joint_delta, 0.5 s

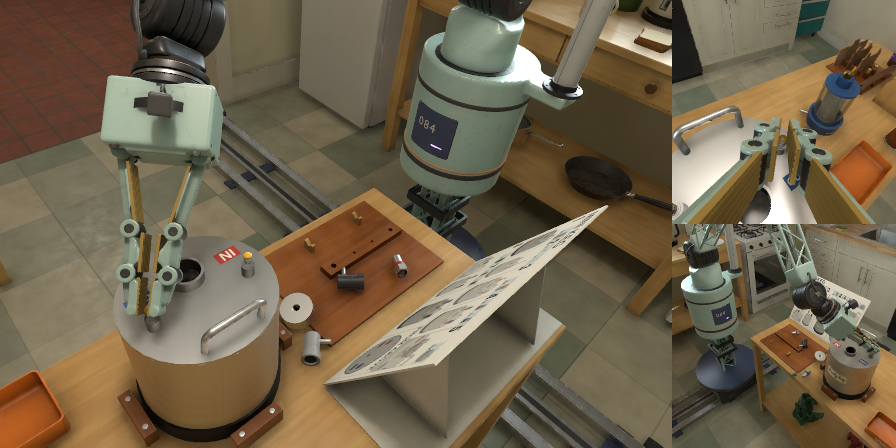R joints -2 43 103 -81 -33 44, 984 208 258, 52 55 -65, 74 -67 3, 9. Torso joints 148. Camera 1094 581 720, -54 -49 -69, -73 68 9

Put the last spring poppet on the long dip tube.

R500500500499500501519
